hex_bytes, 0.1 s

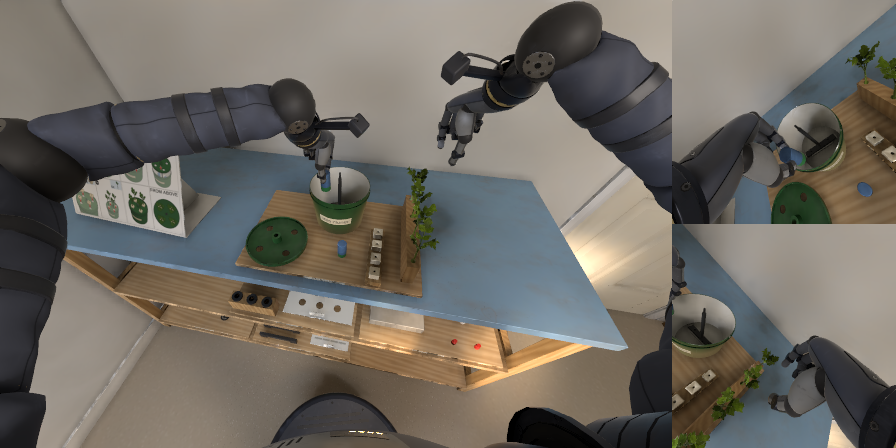R 229 258 438, 0 100 0, -7 0 100, 29, tips 15 16 124, 15 77 125, 6 44 74, -10 40 66, -21 39 60. L -27 336 467, 0 100 2, -23 2 -97, 8, tips 16 -30 124, 16 -60 125, 7 -45 63, -10 -43 56, -22 -42 51. Camera 563, 0 74 67, 100 0 0

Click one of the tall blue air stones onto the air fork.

800800800800800800B168008008008008008008008008008008008008008008007E17757F47FA7FD8DFFFF800800800800800800800800800800800800800800800
